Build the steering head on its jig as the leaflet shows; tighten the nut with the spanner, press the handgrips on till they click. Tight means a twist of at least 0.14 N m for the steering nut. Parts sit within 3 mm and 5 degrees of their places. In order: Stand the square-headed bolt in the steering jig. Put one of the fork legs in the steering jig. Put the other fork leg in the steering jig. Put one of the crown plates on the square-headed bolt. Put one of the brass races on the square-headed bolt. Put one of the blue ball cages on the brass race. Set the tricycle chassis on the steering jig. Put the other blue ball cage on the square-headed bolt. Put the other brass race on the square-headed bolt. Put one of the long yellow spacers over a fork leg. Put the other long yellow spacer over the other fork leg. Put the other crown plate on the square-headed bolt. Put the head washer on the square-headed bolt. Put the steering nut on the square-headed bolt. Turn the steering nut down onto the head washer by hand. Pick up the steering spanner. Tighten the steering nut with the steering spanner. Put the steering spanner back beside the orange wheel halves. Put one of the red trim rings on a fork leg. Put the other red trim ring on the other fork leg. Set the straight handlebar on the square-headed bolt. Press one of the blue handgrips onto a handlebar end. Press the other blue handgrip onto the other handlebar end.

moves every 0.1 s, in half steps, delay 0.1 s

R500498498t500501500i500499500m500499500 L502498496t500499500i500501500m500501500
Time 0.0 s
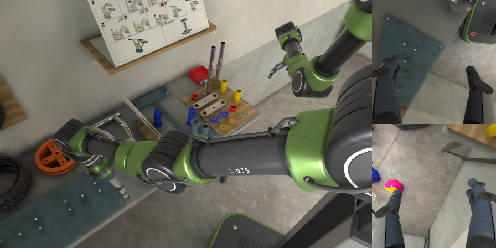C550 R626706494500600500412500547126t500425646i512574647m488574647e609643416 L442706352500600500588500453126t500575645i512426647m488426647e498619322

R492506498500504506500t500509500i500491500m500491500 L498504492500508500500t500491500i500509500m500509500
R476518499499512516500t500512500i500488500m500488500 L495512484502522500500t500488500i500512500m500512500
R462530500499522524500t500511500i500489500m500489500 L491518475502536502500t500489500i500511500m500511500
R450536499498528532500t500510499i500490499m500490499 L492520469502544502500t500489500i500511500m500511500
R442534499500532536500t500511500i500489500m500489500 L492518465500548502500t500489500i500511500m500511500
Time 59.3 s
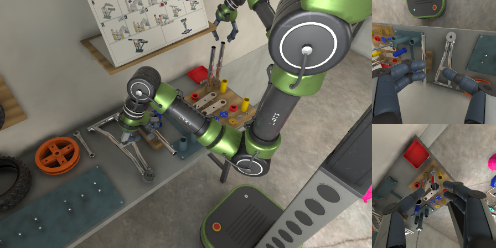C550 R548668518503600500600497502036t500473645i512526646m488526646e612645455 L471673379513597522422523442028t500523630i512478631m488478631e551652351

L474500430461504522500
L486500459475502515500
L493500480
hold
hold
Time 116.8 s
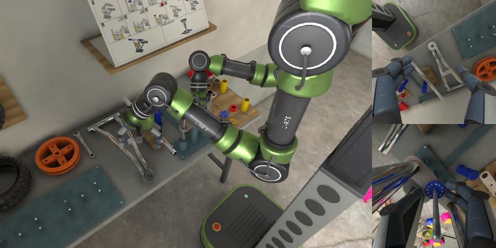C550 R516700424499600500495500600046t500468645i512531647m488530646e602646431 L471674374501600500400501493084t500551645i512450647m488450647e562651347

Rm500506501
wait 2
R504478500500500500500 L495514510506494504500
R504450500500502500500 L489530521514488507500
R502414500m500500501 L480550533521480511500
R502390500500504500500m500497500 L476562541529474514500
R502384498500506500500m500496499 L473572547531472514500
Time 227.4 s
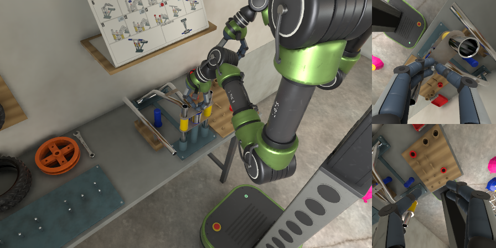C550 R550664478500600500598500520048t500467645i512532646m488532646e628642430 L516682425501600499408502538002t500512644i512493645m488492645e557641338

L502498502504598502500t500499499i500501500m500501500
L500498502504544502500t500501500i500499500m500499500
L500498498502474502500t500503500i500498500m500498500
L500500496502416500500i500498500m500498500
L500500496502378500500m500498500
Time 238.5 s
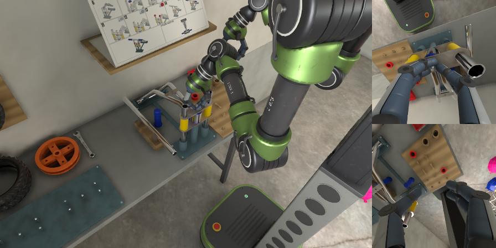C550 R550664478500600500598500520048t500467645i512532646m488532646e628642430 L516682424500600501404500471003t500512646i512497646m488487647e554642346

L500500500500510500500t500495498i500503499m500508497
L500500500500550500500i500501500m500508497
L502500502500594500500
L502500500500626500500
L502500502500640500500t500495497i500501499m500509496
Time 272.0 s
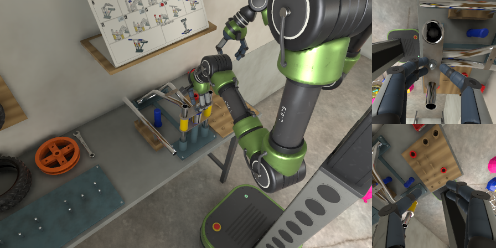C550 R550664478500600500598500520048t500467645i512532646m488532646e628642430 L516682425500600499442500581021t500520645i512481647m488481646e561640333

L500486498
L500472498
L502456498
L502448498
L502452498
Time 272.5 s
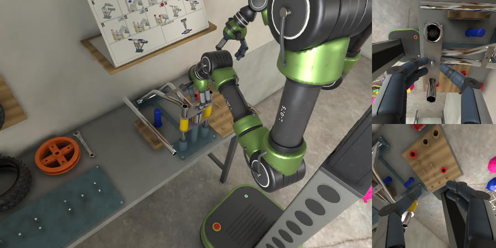C550 R550664478500600500598500520048t500467645i512532646m488532646e628642430 L516678425500600500442500581021t500520645i512481647m488481646e560640334

L502462498
L502478498
hold
hold
hold
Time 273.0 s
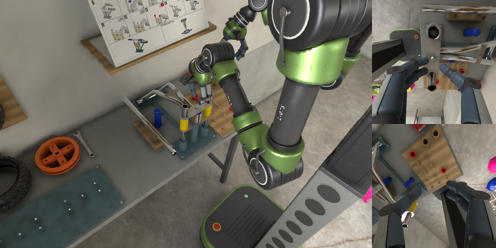C550 R550664478500600500598500520048t500467645i512532646m488532646e628642430 L516672425500600500442500581021t500520645i512481647m488481646e560641335

L500498498
hold
Lt500503501i500497501m500497501
Lt500516504i500484504m500484504
Lt500533505i500469504m500467505
Lt500544501i500455500m500453500
Lt500539496i500463497m500463497
Lt500525495i500473495m500475495
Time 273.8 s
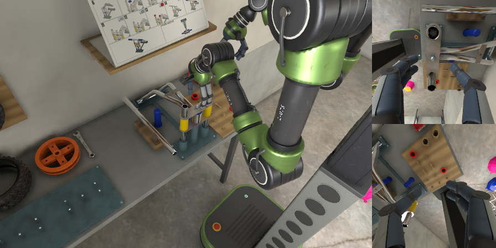C550 R550664478500600500598500520048t500467645i512532646m488532646e628642430 L516672425500600500442500581081t500550651i512453651m488451652e560641335

Lm500488497
hold
hold
L489508483500492502500t500492500i500508500m500509500
L474518466500484504500t500489500i500512500m500512500
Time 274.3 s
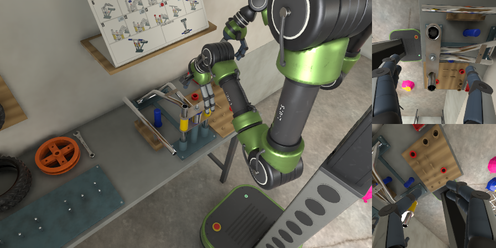C550 R550664478500600500598500520048t500467645i512532646m488532646e628642430 L516672425500600500442500581126t500575646i512426647m488426647e560641335

L449532447500472504500t500489500i500511500m500511500
L425542438500464504500t500490499i500511499m500510499
L405546438500460502500t500490499i500511499m500510499
L393550444500460500500t500490500i500511500m500510500
L384550453498460498500t500488500i500513500m500512500
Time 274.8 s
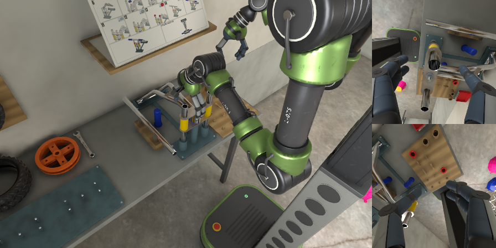C550 R551664478500600500598500520048t500467645i512532646m488532646e628642430 L505678416498600499428499569097t500558646i512444646m488444647e564640333

L380548461498462496500t500488497i500513495m500512497
L376546469498464496500t500489494i500511492m500512493
L375544475498466494500t500494496m500506495
L373544479498468494500t500497499i500500501m500501500
L373542483498470492500t500495499i500502500m500502500
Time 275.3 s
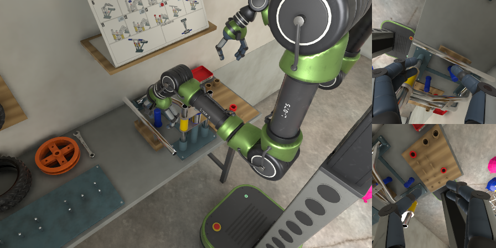C550 R550664478500600500598500520048t500467645i512532646m488532646e628642430 L481688409503600499412503548063t500542641i512462640m488461641e559642345

L371540485498470492500t500499499i500502499m500501499
L371540487498472492500t500496499i500505497m500504498
L370540489496472494500t500494499i500505498m500505499
L370538491496472494500t500492499i500505499m500506499
L370538491496474494500i500504499
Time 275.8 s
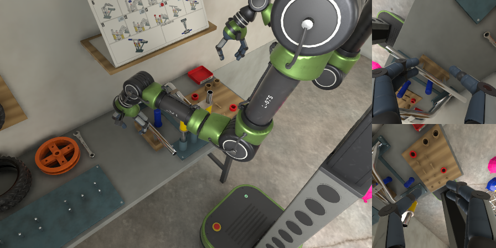C550 R550664478500600500598500520048t500467645i512532646m488532646e629642430 L455697406510600499405510529055t500537640i512465639m488464641e540641358

L372536491498474496500t500505500i500496500m500496500
L378534489498476498500t500503500i500498500m500498500
L389530488498478500500t500499499i500501500m500500499
L410524489498482500500m500503499
L436516490498486502500
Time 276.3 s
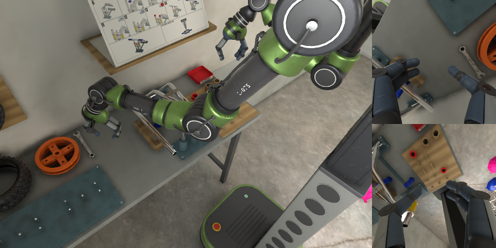C550 R550664478500600500598500520048t500467645i512532646m488532646e629642430 L429705404514599499402514511052t500535640i512466638m488465640e516633367

L464508494t500506499i500495501m500496499
Lt500507499
hold
hold
hold
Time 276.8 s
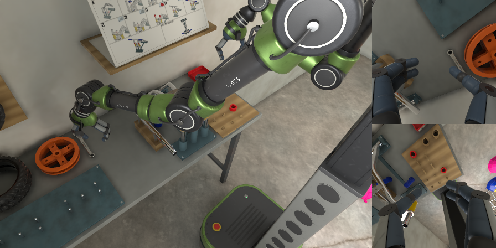C550 R550664478500600500598500520048t500467645i512532646m488532646e629642430 L420708403514599499401514505058t500538638i512463639m488463639e507627370

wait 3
L504498500
hold
hold
R502502498 L502500500
R502514498e498516502 L502512500e496514502
R502532498e498534502 L502530500e496532502
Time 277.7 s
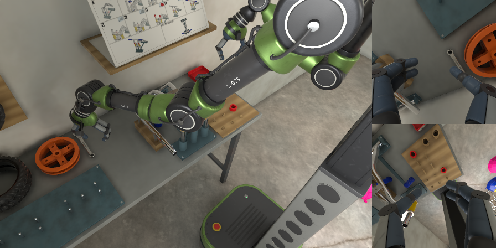C550 R550664478500600500598500520048t500467645i512532646m488532646e629642430 L420708403514599499401514505060t500539638i512463639m488462639e507628370

R504552500e500550500 L502550500e496546502
R502564500e502554498 L502564500e494550504
R502562500e500554500 L502562500e494552502
R502558500e500554500 L502556500e496552502
R504554498e498554502 L502552498e498554500
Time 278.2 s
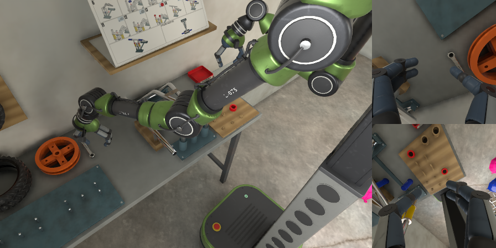C550 R550674478500600500598500520048t500467645i512532646m488532646e629650430 L420718403514599499401514505060t500539638i512463639m488462639e506636370

R504554498e498556502 L502552498e498554500
R504548498e496556504 L504548498e500556500
R502536500e494550506 L504536500e502552500
hold
L502506500
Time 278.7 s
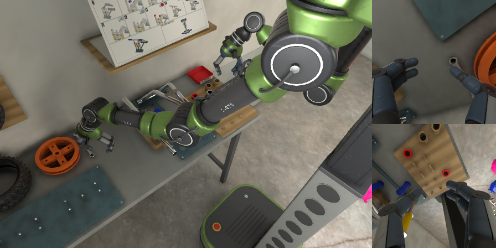C550 R550684478500600500598500520048t500467645i512532646m488532646e629662430 L420728403514599499401514505060t500539638i512463639m488462639e507647370

hold
hold
L500514496
L498530496502500500500
L496538496
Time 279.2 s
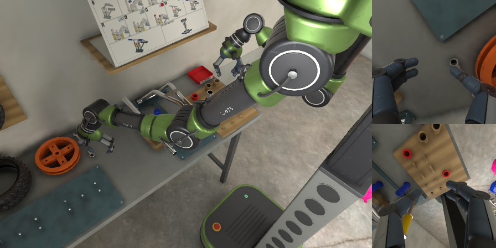C550 R550685478500600500598500520048t500467645i512532646m488532646e629663430 L420730403514599499401514505060t500539638i512463639m488462639e507649370

L498536496
L500530496
L502522498
L502514498
L506506500
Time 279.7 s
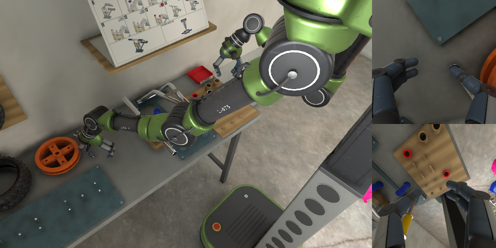C550 R550685478500600500598500520048t500467645i512532646m488532646e629663430 L419737403514599500401514505059t500539638i512463639m488462639e503647371

L520504503500494500500
L538504506500488500500
L556504509500482498500
L567502512500480498500
L573502512500478498500
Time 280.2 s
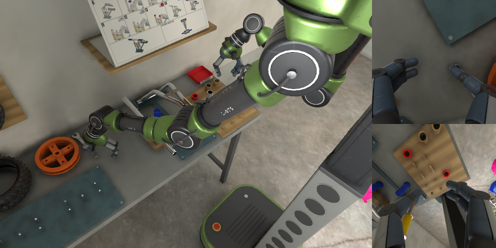C550 R550685478500600500598500520048t500467645i512532646m488532646e629663430 L424737404513599501401513498060t500540637i512463639m488462639e508649370

L576502508500476498500
L576502500500472498500
L575502490500468498500
L573502476500464498500
L570502466500460498500t500499500
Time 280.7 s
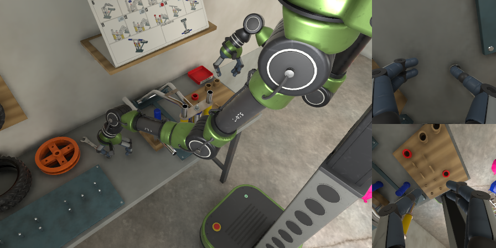C550 R550685478500600500598500520048t500467645i512532646m488532646e628663430 L438737405512599504403513480060t500540637i512463639m488462639e521656367

L569502456498458498500
L565502452498460498500
L557502455500464498500
L546500463500470498500
L530488474500480498500
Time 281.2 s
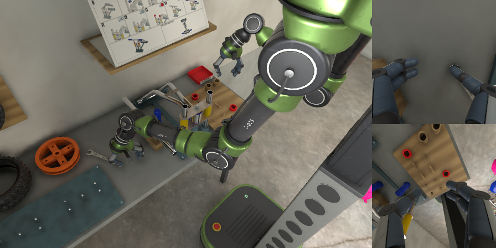C550 R550685478500600500598500520048t500467645i512532646m488532646e628663430 L450737397511599507412513455059t500539637i512463639m488462639e533661361

L511476487500486498500i500503494m500504494
L480470501498482500500i500511492m500512492
L453472511498472502500i500511493m500512493
L433476518496464504500i500510497m500510497
L423480520496460504500i500507499m500506499
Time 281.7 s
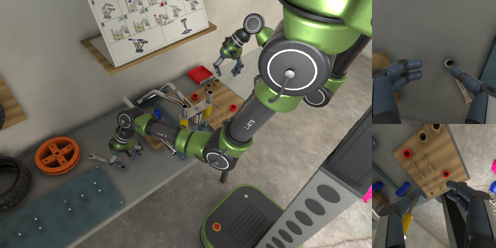C550 R550685478500600500598500520048t500467645i512532646m488532646e628663430 L448733396510599508420513442049t500539637i512473632m488473631e534661361

L419482519496460504500i500506499m500506500
L421482519496460504500t500497499i500501499m500501499
L435484516496466504500t500493497i500502499m500502499
L451486513498474502500t500493492i500502500m500502500
Lt500490493i500502500
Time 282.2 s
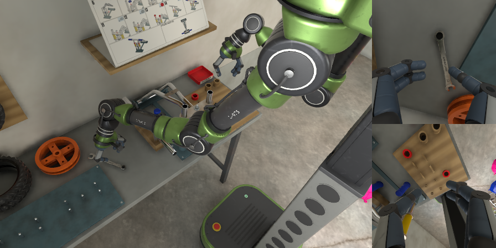C550 R550685478500600500598500520048t500467645i512532646m488532646e629663430 L433730400506600507438509422039t500534635i512478630m488478630e517654369

L488494503t500492495
Lt500493498
Lt500495500
Lt500499500
Lt500498499i500502499m500502499
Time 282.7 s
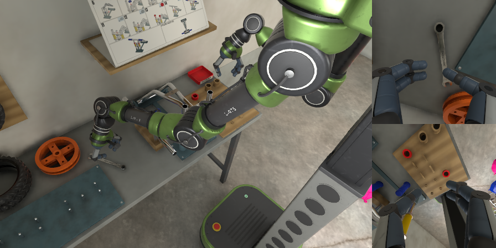C550 R550685478500600500598500520048t500467645i512532646m488532646e629663430 L430730400505600507441509420026t500524629i512480630m488480631e512651372

L500498496500494502500t500499500i500501500m500501500
L496498492500484502500t500496499i500502499m500502499
L493498488500474500500t500495498i500503499m500503499
L489498485500468500500t500499500i500499500m500499500
L489498483498466500500t500501501i500498501
L489498483498468500500
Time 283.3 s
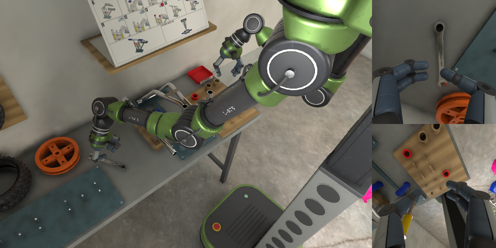C550 R550685478500600500598500520048t500467645i512532646m488532646e629663430 L429730399504600508451509413020t500520628i512482629m488483630e510650372

L493498488498474500500
L496496494500484500500
L500498496
hold
hold
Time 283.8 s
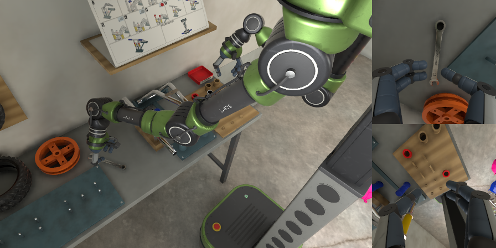C550 R550685478500600500598500520048t500467645i512532646m488532646e629663430 L427730397503600508466508406024t500521629i512480630m488481630e506648373

hold
L502512500
L504528500t500498499i500502499m500501500
L504540500t500500501i500500501m500500501
L504544500t500498500i500502500m500501500
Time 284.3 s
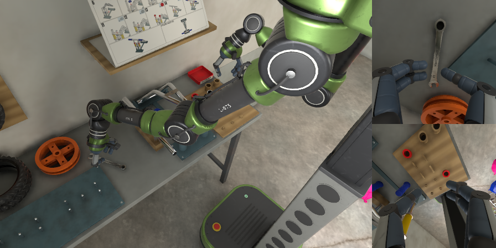C550 R550685478500600500598500520048t500467645i512532646m488532646e629663430 L427732397503600508466508406022t500521629i512481630m488481630e506647373

L502538500t500500501i500500501m500500501
L502532500502500500500m500500499
L502524500m500499500
L504522498m500500499
Lm500500501
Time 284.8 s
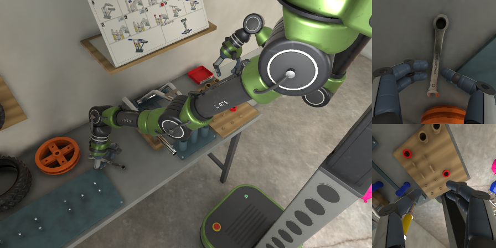C550 R550685478500600500598500520048t500467645i512532646m488532646e629663430 L427740397503600508466509406022t500520630i512481631m488481630e501644375

Li500500499
hold
hold
Lt500496500i500504500m500505499
Lt500495500m500506499
Lt500495500i500505500
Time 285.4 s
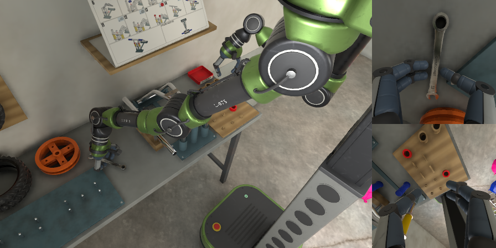C550 R550685478500600500598500520048t500467645i512532646m488532646e629663430 L427741397503600508466509406018t500518629i512483630m488483631e500643376

Lt500495500i500505500m500505500
Lt500496500i500505500m500505500
Lt500496500i500505500m500505500
Lt500501500i500505500m500501500
L502498498t500499499i500501499m500501499
Lt500497498i500501498m500502498
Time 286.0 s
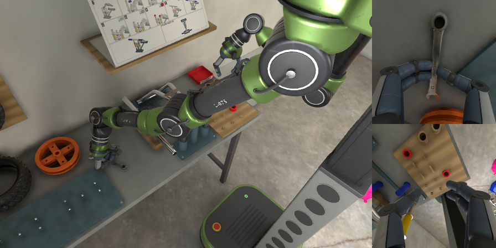C550 R550685478500600500598500520048t500467645i512532646m488532646e629663430 L427741397503600508466509406007t500513629i512489631m488489631e500643376

hold
Li500502499
L502496498m500503499
L502490500t500498499
L504482500t500497499i500503499
L502472500m500504498
L502468500t500496498i500503498
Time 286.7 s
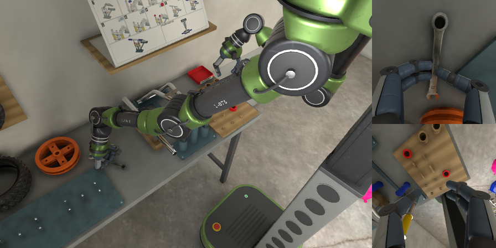C550 R550685478500600500598500520048t500467645i512532646m488532646e629663430 L427740397503600508466509406004t500511628i512489630m488489630e501644375

L502472500t500495497i500504498m500505498
hold
hold
hold
hold
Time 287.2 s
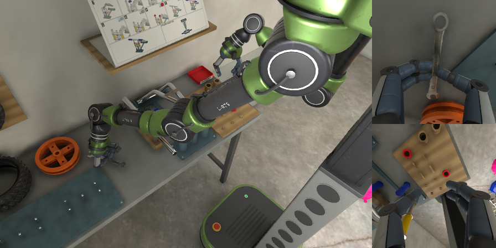C550 R550685478500600500598500520048t500467645i512532646m488532646e629663430 L427736397503600508466509406004t500511628i512490630m488490631e504646374

L502496498
R502490498e498490502 L502488498e498490502
R504474498e498476502 L502472498e498474502
R504456498e498460502 L502454498e500458502
R504440500e496450504 L502438498e502452500
R502436500e494446504 L504434498e502448500
